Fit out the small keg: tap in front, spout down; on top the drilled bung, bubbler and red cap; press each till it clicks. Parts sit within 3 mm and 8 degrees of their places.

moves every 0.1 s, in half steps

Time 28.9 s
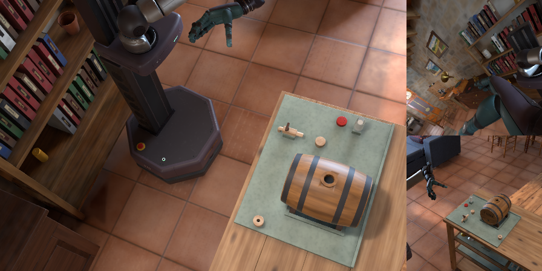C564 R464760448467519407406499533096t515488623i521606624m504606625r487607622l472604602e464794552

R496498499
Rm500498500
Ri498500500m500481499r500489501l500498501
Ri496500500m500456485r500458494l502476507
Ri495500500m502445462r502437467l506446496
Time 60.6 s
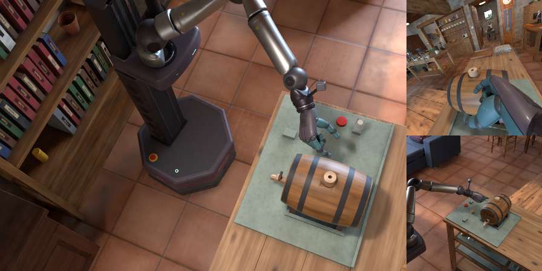C564 R551830389571559462454499411036t515512625i515583626m506543574r490540566l479540559e486774508

R538562596500482500500
R538562596502482500500
R539562594502480500500
R541564595502480500500
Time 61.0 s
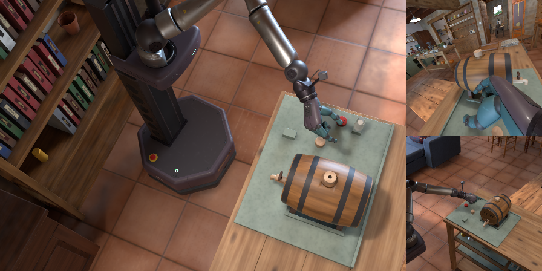C564 R559841406575559470463499407035t515512625i515581625m506543574r490540566l479540559e486779518

R543564593502480500500
R545566585502482500500
R548570572502482500500
R546566551502486500500
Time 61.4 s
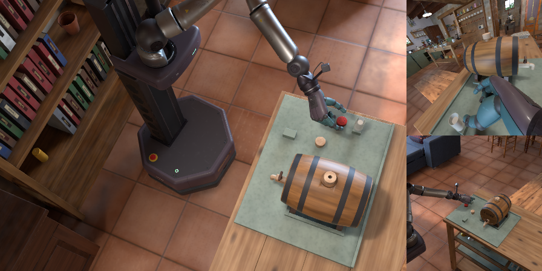C564 R567853422577560479474500403035t515512625i515581625m506543574r490540566l479540559e486787524

R539556527500488500500
R527538510500492500500
hold
R504506501
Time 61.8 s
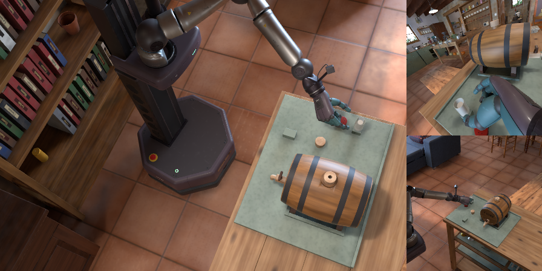C564 R572861425578560483479500402035t515512625i515581625m506543574r490540566l479540559e487793524

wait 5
R498496500
hold
hold
R513512497t500501500i500498500
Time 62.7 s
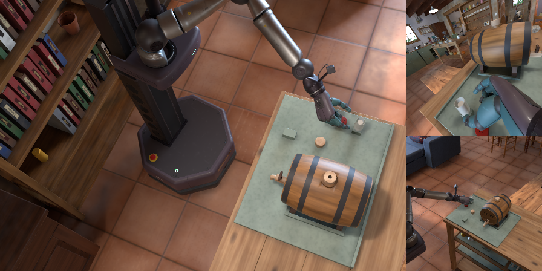C564 R573861425578560484479500402035t515512625i515581625m506543574r490540566l479540559e487794524

R528526494t500507499i501492499m500500499r500500499l500500499
R541540490t500502500i500497500m500501500r499500500l500499500
R545544489t500510499i500491499m500500498r500500499l500500499
R539540492t500499500i500503500m500500501r500500501l500500501
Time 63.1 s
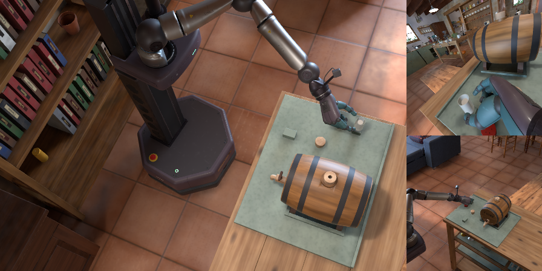C564 R579867424578560484479500402028t515517624i515575625m506544573r490540565l479539559e489802521

R528530494
R515516495
hold
hold
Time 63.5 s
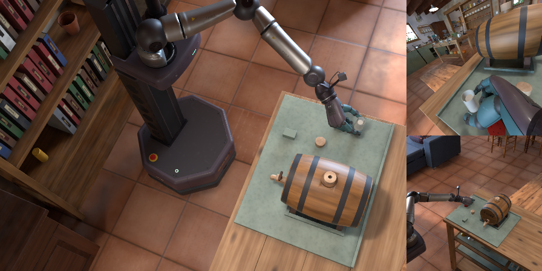C564 R583871423578560484479500402031t515515624i515578625m506543574r490540566l478539560e490809518

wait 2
R496500499t500505500i500496500
R496502499
Rt500505500i500496500
Rt500504500i500496500
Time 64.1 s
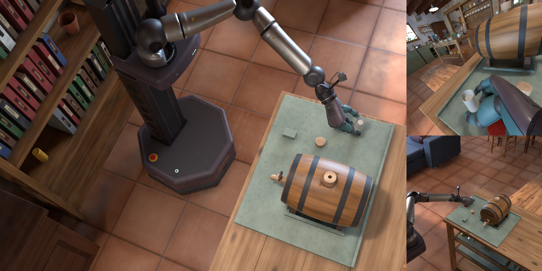C564 R583871423578560484479500402025t515520624i515575625m506543574r490540566l478539560e490809518

Rt500504500
Rt500504500i500497500
Rt500504500i500497500
Rt500504500
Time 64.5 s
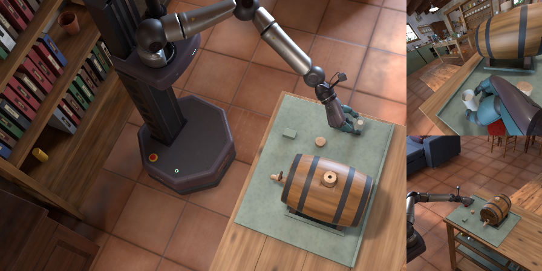C564 R583871423578560484479500402018t515524624i516571625m506543574r490540566l478539560e490809518

Rt499504500i499497500
Rt499504500i499497500
Rt500502500i500499500
R496496499t501509497i501492498m500500498r500500498l500500498
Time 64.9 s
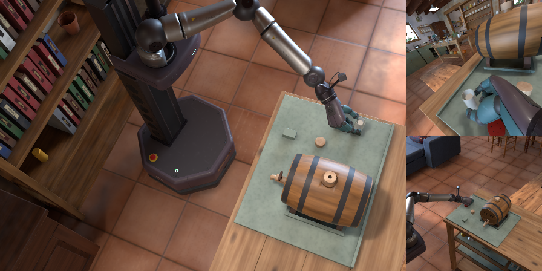C564 R583871423578560484479500402015t515526625i515570625m506543574r490540566l478539560e490809518

R496480499t501516495i502485496m500500497r500500497
R496460499t501517495i502483496m500500497r500500497l501500497
R496436499t501517495i502483495m500500497r500500497
R491422494m500500497r500500497l501501498
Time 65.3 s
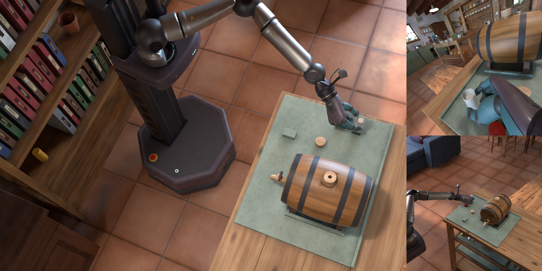C564 R583864423578560484479500402013t515528624i515569625m506543570r490540562l479539556e490804518

R474410478500504500500m500500497r500500497l501501498
R456406460500508500500m500500497r500500497l500500498
R435412443500512500500m500500497r500500497l500500498
R423418432500514500500
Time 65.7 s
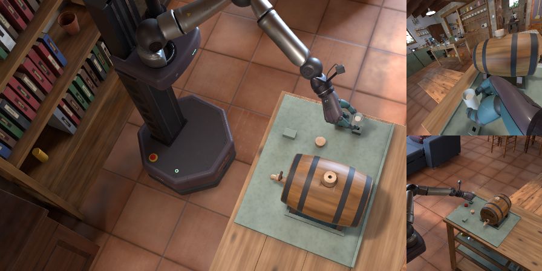C564 R576849416577560480475500403013t515528624i515569625m506543566r490540559l479540554e489790517

R416424426500516498500m500500497r500501498l500501498
R414426424500516498500
R414428424500516500500
R414428424500516500500m500501499r499501499l500501499
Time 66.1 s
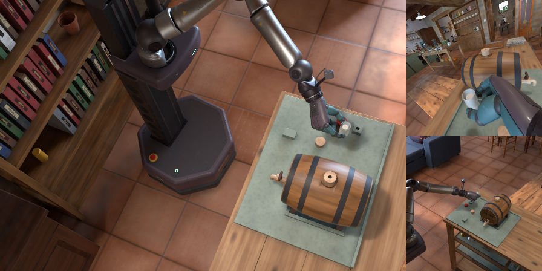C564 R561837403575560473466500406013t515528624i515569625m506544564r490541557l478541552e486777513

R414428424500518500500e481434465
R414428424500518500500e479438463
R414428424500518500500m500501499r500501499l500500499
R414428424500516500500
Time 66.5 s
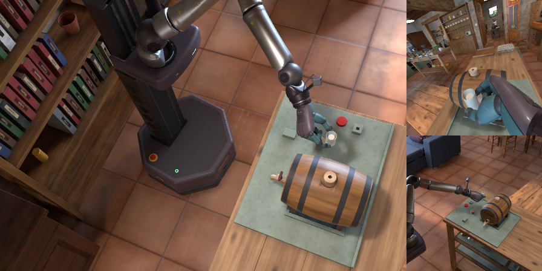C564 R547825390572560465456500410014t515528624i515569625m506545563r490542556l478542551e482765507

R414428424500516500500
R414428424500516500500
R423430422500516500500
R435434421500516500500
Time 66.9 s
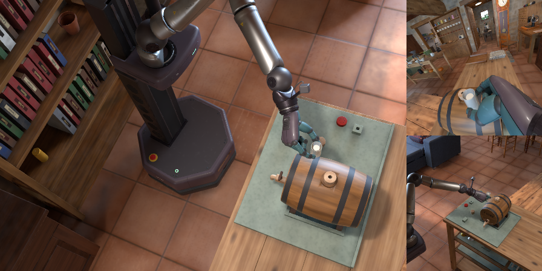C564 R534813376568560459448500414014t515528624i515569625m506545562r490542556l478542551e478756500

R464450431500514500500
R491466445500510500500
R503484468
R503492484
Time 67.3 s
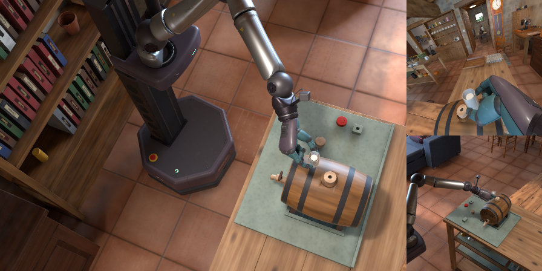C564 R532808367566560455444500417014t515528624i515569625m506545562r490542556l478542551e478756493

hold
hold
hold
hold
R512500490
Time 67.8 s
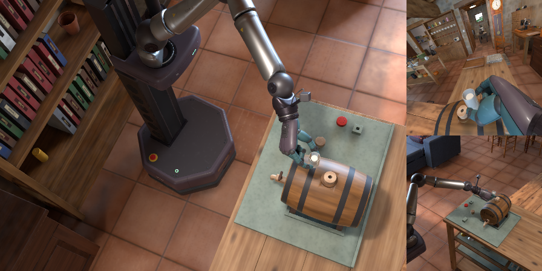C564 R532807367566560455444500417014t515528624i515569625m506545562r490542556l478542551e478756493

R529498480
R546500469
R553500464
R548506467500500500500
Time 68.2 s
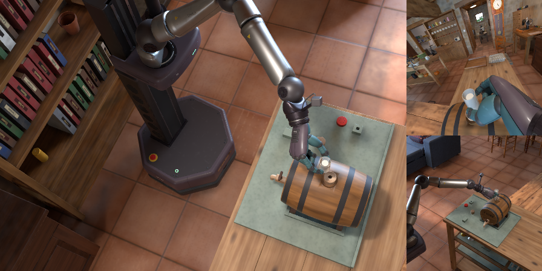C564 R540808362566560455444500417014t515528624i515569625m506545562r490542556l478542551e481761488

R536512475
R519518486
R508518493500500500500
R500518498
